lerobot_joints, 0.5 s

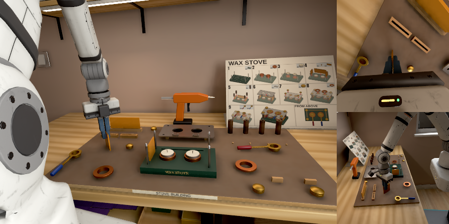R joints -26 38 109 1 33 -23, 519 226 58, 0 1 -100, 75 -66 -1, 3. Torso joints 587. Base. Camera -13 -204 329, 90 33 -30, 32 -94 -6
{"j1.pos": -26.1, "j2.pos": 37.8, "j3.pos": 108.7, "j4.pos": 0.7, "j5.pos": 33.4, "j6.pos": -23.1, "grip.pos": 3, "t1.pos": 586.7, "forward.pos": 0.0, "left.pos": 0.0, "turn_left.pos": 0.0}

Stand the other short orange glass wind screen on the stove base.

{"j1.pos": -25.3, "j2.pos": 33.0, "j3.pos": 109.0, "j4.pos": 0.6, "j5.pos": 37.8, "j6.pos": -22.8, "grip.pos": 0, "t1.pos": 586.8, "forward.pos": -0.1, "left.pos": 0.0, "turn_left.pos": 0.0}
